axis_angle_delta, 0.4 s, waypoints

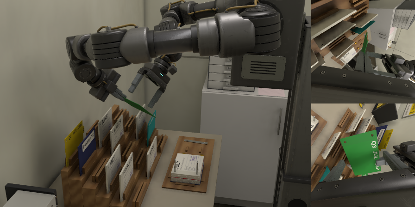R 450 -17 296, 42 54 -73, 44 58 68, 110. L 519 8 302, -44 -59 -68, -41 -55 73, 1. Base. Camera 101 1290 830, 21 -90 -38, -98 -22 0

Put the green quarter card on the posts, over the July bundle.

right position: 1.0 1.6 -2.2; rotation: -0.24 0.49 0.84 1.0
left position: 0.0 0.0 0.0; rotation: -0.27 -0.91 -0.32 0.1; gripper: 0.0
base: 0.0 0.0 0.0
